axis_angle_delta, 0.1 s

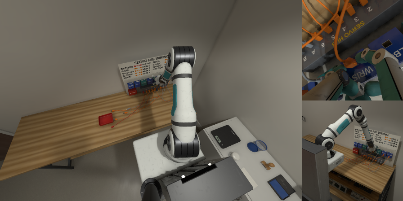R 727 -150 167, 65 2 -76, 76 0 65, 36, tips 0 28 100, 20 -6 147, 16 20 108, -16 18 106, -17 -6 147. Camera 11 162 950, 53 -18 -83, -33 -95 0

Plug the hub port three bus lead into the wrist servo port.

position: -0.3 0.0 -0.1; thumb: 0.0 0.0 0.0; index: 0.0 0.0 0.0; middle: 0.0 0.1 0.0; ring: 0.0 0.0 0.0; little: 0.0 0.0 0.0
